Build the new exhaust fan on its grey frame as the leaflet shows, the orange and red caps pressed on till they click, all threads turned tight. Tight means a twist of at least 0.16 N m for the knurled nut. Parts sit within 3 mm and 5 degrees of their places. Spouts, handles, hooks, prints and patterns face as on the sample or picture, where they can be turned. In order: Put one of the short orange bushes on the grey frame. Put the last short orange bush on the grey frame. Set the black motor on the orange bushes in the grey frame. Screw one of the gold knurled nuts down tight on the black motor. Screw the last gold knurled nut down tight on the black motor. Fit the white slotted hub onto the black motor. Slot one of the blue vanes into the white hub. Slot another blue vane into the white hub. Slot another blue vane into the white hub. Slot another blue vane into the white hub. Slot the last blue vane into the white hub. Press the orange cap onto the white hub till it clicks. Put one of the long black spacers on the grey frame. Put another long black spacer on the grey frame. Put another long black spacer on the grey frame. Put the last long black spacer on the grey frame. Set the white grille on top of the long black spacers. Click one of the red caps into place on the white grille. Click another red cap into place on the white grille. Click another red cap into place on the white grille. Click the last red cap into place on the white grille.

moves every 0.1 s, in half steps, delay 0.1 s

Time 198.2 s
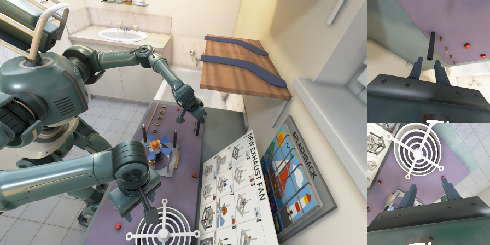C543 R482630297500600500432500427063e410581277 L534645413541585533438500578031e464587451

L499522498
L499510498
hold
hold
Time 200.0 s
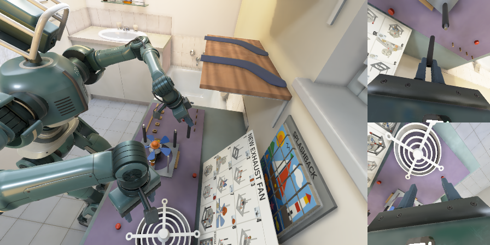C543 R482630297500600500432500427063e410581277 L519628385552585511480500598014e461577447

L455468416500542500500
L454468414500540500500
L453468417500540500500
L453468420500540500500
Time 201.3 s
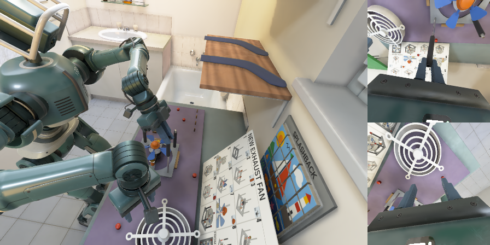C543 R482630297500600500432500427063e410581277 L501618350549585480537500593014e457574433

L502508503
L502510503
L501510502
L500512500
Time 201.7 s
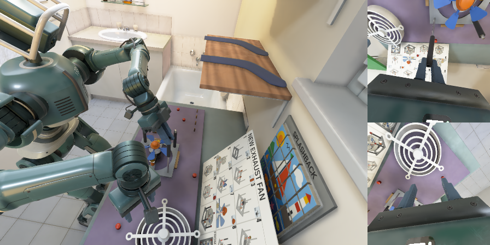C543 R482630297500600500432500427063e410581277 L502619351549585480537500593014e457575433

L500512500
L500506500
hold
hold
L500514500
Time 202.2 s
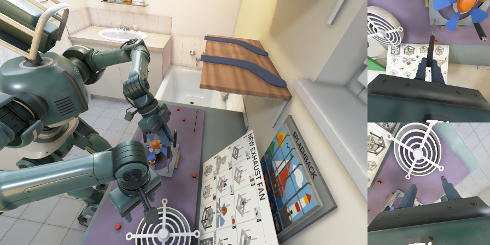C543 R482630297500600500432500427063e410581277 L502621351549585480537500593014e458576433

L500532500
L500546500
L500554500
L500558500
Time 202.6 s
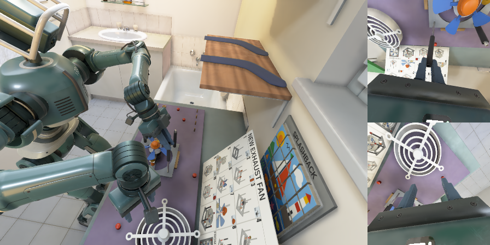C543 R482630297500600500432500427063e410581277 L502627351549585481537500593014e459578434

L500558500
L497558500
L499556498
L500540500
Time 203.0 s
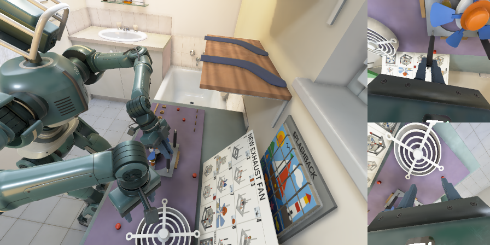C543 R482630297500600500432500427063e410581277 L502641351549585481537500593014e460584433

L500528500498500501510
L500512500
hold
hold
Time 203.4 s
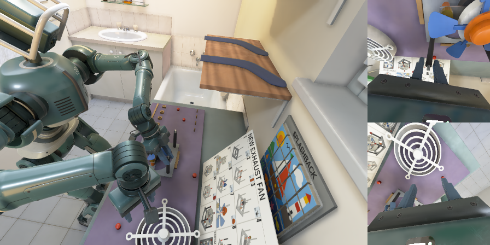C543 R482630297500600500432500427063e410581277 L502647351549585480537500593024e461588433

hold
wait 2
R509512495500500500485 L500480500
R519524492 L500460503
R529534488 L502446516501498502500
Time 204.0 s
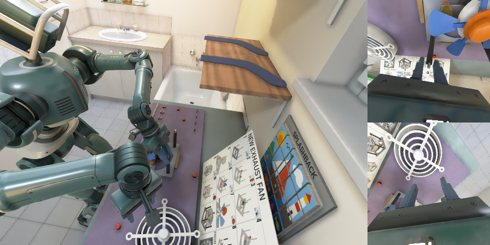C543 R484632296500600500432500427053e411582277 L502644351549585480537501593024e461587433

R535540486 L501442534504498505500
R536544485 L502458564506498511500
R538544483 L502480594507496515500
R539542485 L504492606506494518500
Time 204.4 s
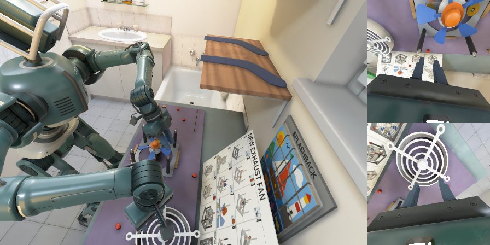C543 R491641293499600501432500427048e417585280 L502634362544588483535500594024e461581440

R535540486499500498500 L504492606506494518500
R530536487 L502492607509496518500
R523526490 L502492607509496518500
R514514495 L502490607508494519500
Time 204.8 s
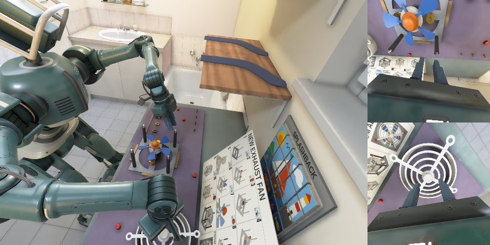C543 R499649290500600500432500427048e423590284 L502632385532594489532500595024e462580459

L501490606506494518500e485496572
L502490607506494518500e481496570
L503492604506494518500e481502563
L503492604508494519500e480506559
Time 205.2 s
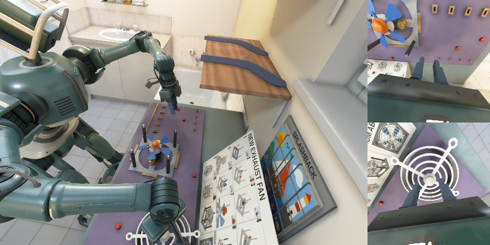C543 R500651289500600500432500427048e425591285 L501630409519598494527501596024e458579476

L501490606508496519500e477504556
L501488603506496518500
L502492597505494516500
L501504570504496512500
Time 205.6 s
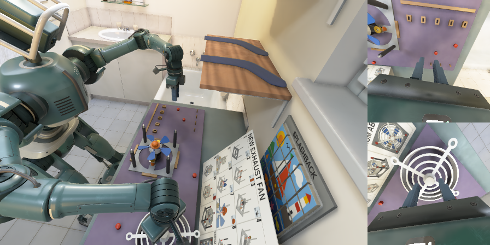C543 R500650289500600500432500427048e425591285 L501628432505600498524500597024e453581489

L499516538503498508500
L502514516
hold
hold
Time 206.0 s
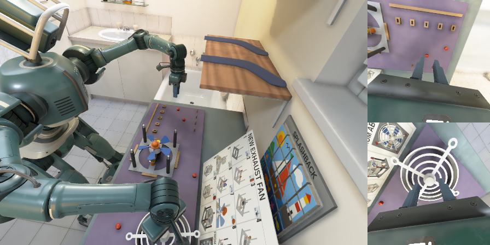C543 R500650289500600500432500427048e425591285 L501630440500600500523500597024e451583494

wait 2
R499514498
R497526500
R497530500
R500528500502498499460
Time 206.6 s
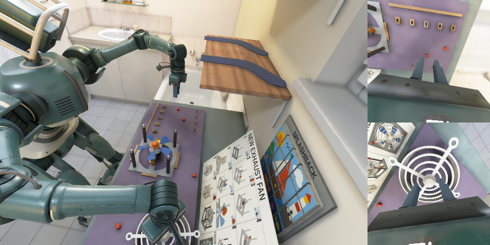C543 R499653289500600500432500427048e425592285 L501630440500600500523500597024e451583494

R500520500502498499460
R500510500500500500460
R500502500500502500466
hold
